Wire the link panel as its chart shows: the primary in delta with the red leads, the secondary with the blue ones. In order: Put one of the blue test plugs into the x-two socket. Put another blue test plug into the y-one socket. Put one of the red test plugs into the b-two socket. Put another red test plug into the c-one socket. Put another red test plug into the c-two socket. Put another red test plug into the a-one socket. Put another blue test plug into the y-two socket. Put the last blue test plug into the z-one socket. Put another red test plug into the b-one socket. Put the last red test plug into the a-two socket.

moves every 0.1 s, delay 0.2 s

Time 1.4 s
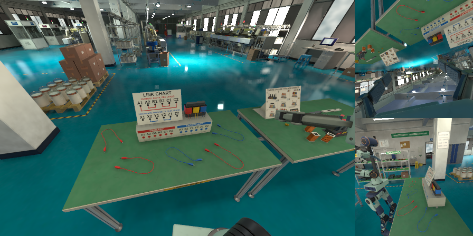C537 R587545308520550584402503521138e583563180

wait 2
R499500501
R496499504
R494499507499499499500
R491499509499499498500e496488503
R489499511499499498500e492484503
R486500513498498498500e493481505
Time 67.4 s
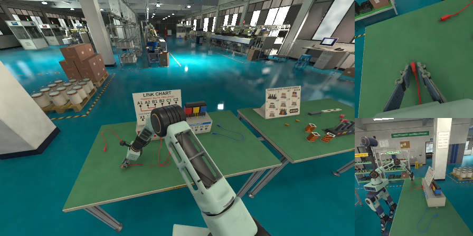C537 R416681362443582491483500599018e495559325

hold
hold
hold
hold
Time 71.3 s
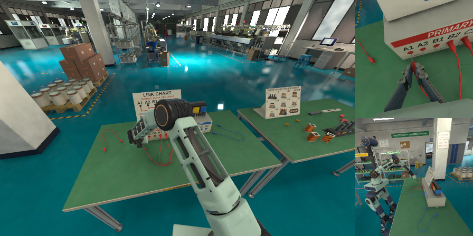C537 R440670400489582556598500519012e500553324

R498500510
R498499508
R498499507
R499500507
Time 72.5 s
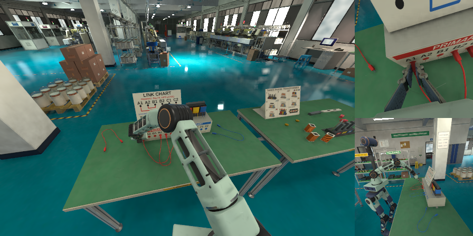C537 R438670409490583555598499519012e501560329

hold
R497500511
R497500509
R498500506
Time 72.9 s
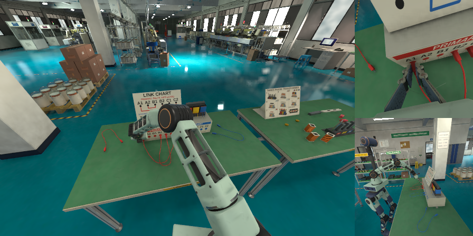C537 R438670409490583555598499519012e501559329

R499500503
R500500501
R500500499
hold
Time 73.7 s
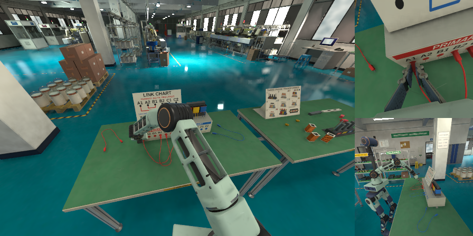C537 R439670408489582556598500519012e501558328

R498500509
R497500512
R497501516
R496501518
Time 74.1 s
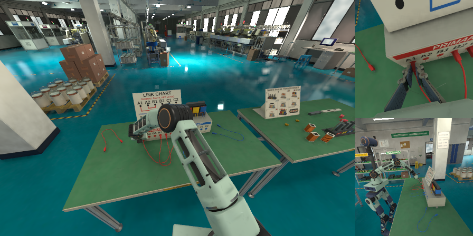C537 R438670409490583555598499519012e501560329

R496501519
hold
hold
R496501517
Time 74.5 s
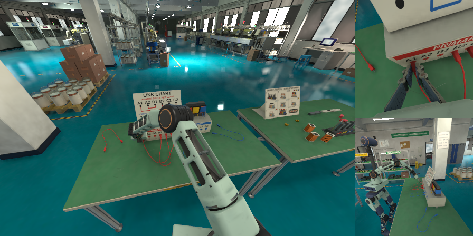C537 R438670409490583554598499519012e501561330

R497501516
R498501512
R498501509
R499500506
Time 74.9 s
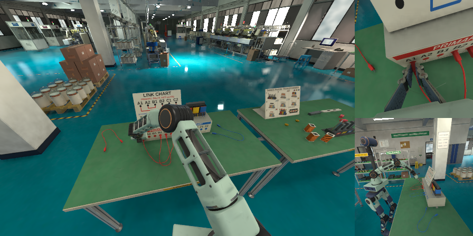C537 R438670409490583555598499519012e501560329

R500500503
R500500501
R500500499
hold
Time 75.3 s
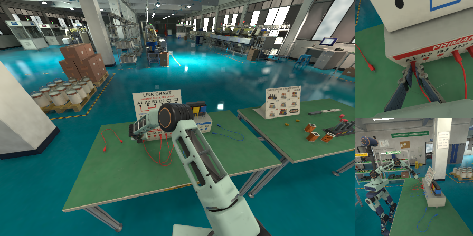C537 R439670408489582556598500519012e501558328

hold
R500500499500500500516
hold
hold
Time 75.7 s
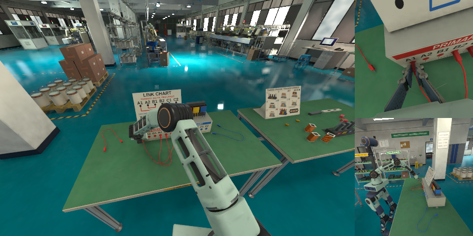C537 R439670408489582556598500519012e501558327

hold
hold
R501499499
R501497498
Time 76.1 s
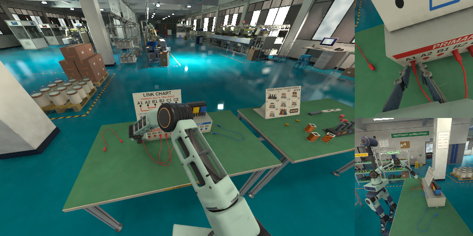C537 R439670407489582556598500519028e501558327

R502494495
R505490492500499500500
R512486491501497500500
R522485492502494501500
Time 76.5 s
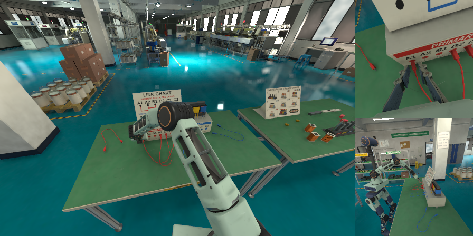C537 R440668405489582556598500520028e502554326

R535486496503490501500
R545489500503487501500
R549492501503486501500e553482505
R550494502503485502500e570493513
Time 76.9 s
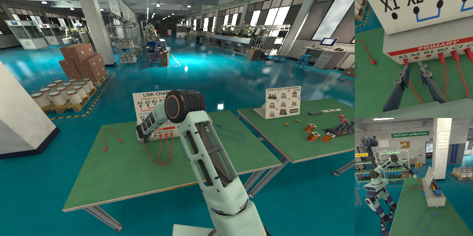C537 R454662403479579558594500533028e512542323

R551493505504484503500e579500512
R553492505504482502500e584506506
R557493506503481502500
R559495507502481502500
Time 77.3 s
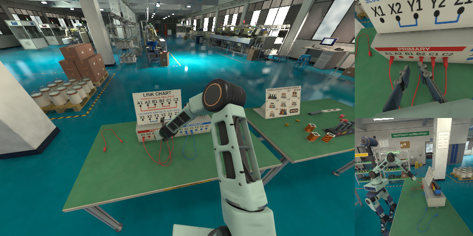C537 R476659404464575555584500555028e545541327

R560499507501481501500
R561502508500480499500
R561505508499480497500
R560507507497481496500
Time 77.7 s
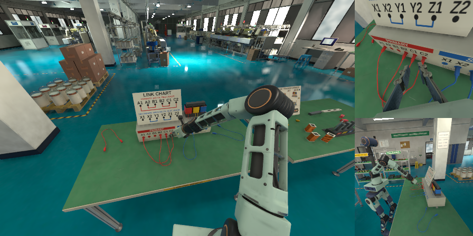C537 R503658406449575543564500577028e573546322

R559508507497481496500
R557507506498482496500e512520505
R551507505498484496500e507519507
R539505504498487496500e504518507
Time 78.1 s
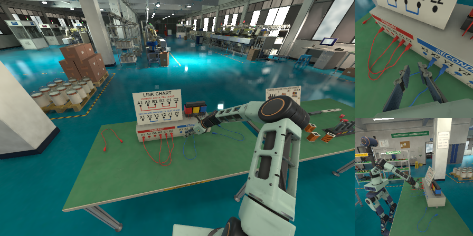C537 R529661409444579525540500592028e582554322

R527504503499491497500
R514502502500495498500
R506501501500498499500
hold
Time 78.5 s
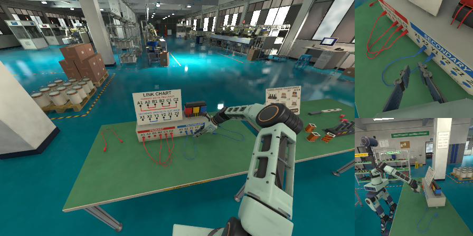C537 R542663410444582515525500597028e584561324

R500500500
R499499500500500500500
hold
R500500500
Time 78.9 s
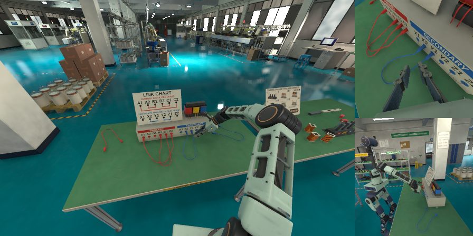C537 R543663410444582514525500597028e584561325

B500499500
B502495500
B505490500
B508484500
B510479500
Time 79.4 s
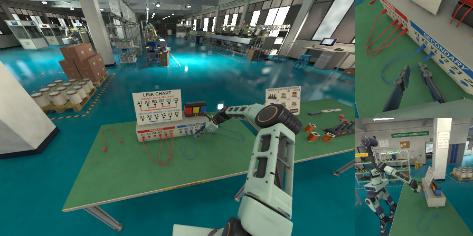C537 R543663410445582514525500597028e585561325

B511474501
B513470501
B515468500
B516466500
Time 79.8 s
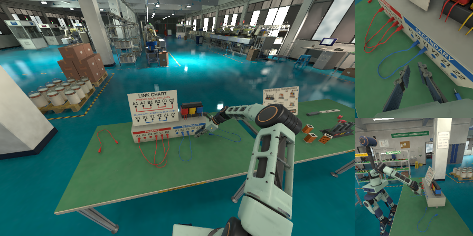C537 R543663410445582514525500597028e586561325

B516464501
B516464501
B516466500
B515468500
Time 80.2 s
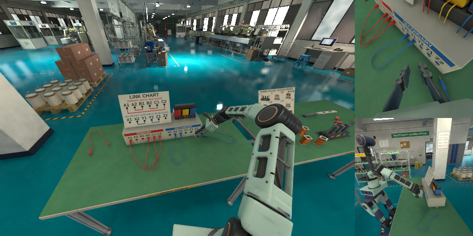C537 R543663410444582514525500597028e586561325

B514470501
B512473501
B510477500
B508483500
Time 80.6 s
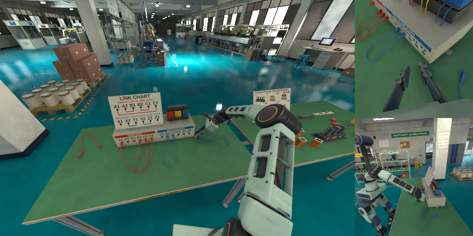C537 R543663410444582514525500597028e585561325

B505489500
B503494500
hold
hold
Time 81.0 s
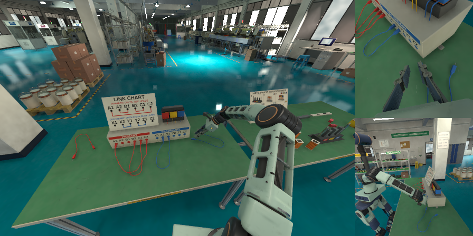C537 R543663410444582514525500597028e584561325

hold
hold
hold
R499502503
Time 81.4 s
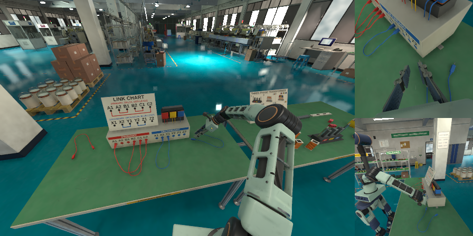C537 R543663410444582514525500597028e584561325

R498504506
R497509512
R497512517
R496511514
R498506508
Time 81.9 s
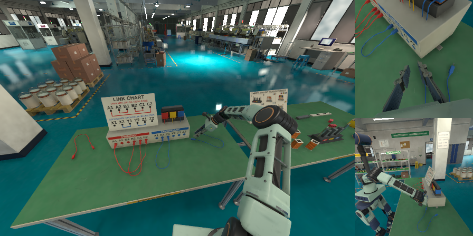C537 R542665414444582514525500597028e582567329

R499502504
hold
R500500500
hold
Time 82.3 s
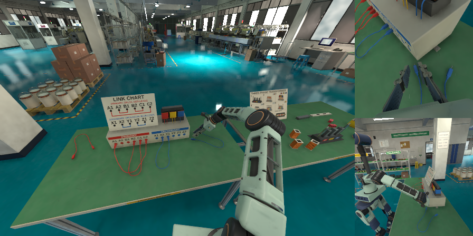C537 R541668417444582514525500597028e580570330

hold
hold
R500503500
R500507500500499500500
R500514500500497500500
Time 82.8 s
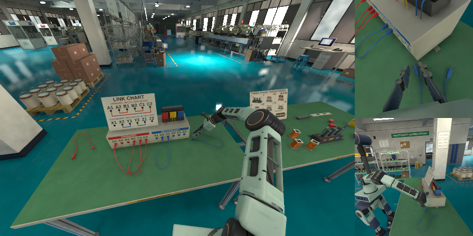C537 R541668417444582514525500597028e580570330

R500521500500496500500
R500523500500496500500
R500521500500497500500
R501516500
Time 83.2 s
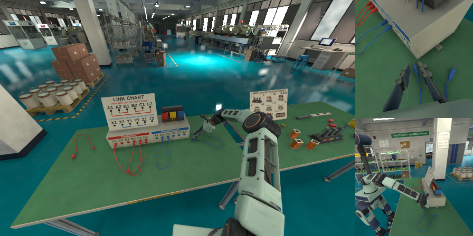C537 R541675417444582512520500598028e579577332

R501512500
R500508500
R500504500
R500503500
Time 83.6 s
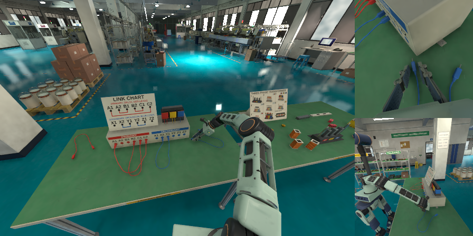C537 R541681417443582510518500598028e579582333

R500503500500500500472
hold
hold
hold
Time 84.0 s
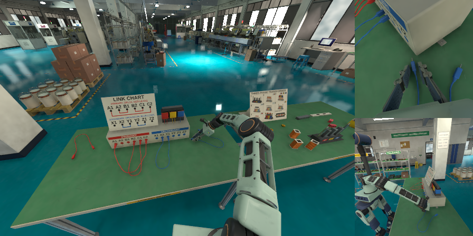C537 R541681418443582511519500598023e579582334

hold
hold
hold
hold
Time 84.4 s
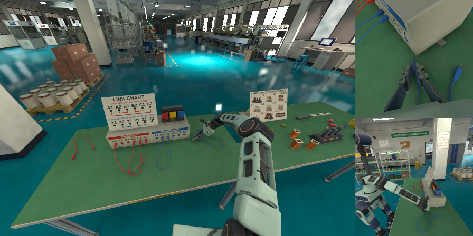C537 R541682418443582511519500598012e579582333

R499501499
R499499499
R497493498
R495485498500502500500
R490479496500507500500
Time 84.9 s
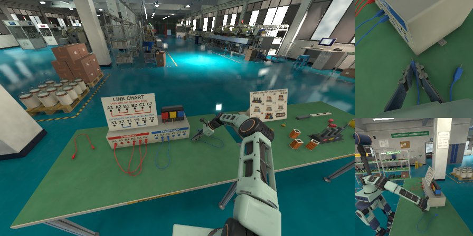C537 R541681417443582511519500598012e579580333

R484476492499511500500
R476474488499518500500
R470475485500525500500
R467479482500529500500
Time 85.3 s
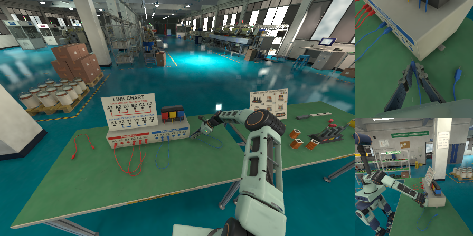C537 R534671414446582521536500593012e580564328

R465485481499531501500
R463493480499532500500
R463500481499532500500
R464505483499531500500
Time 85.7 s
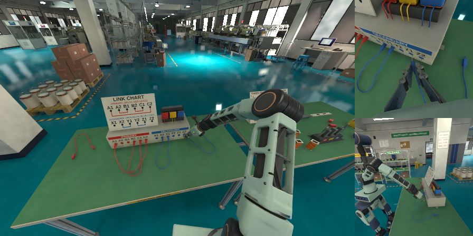C537 R518664406461582543574500567012e569543322

R468509486499529499500
R473511492500524499500e443496506
R479511498500518499500e457503506
R487510502499511500500e471506505
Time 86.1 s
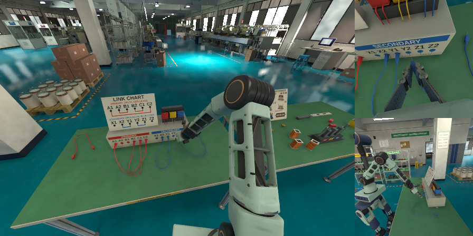C537 R504667401483582555595500530012e545536323

R493507505500505500500
R497504504
R498502503
R499501501500500500500
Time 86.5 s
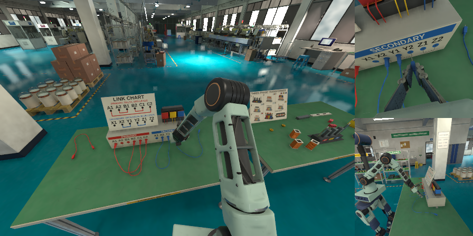C537 R500670402489582557598500519012e536539325

hold
hold
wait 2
R499500502
R499500504
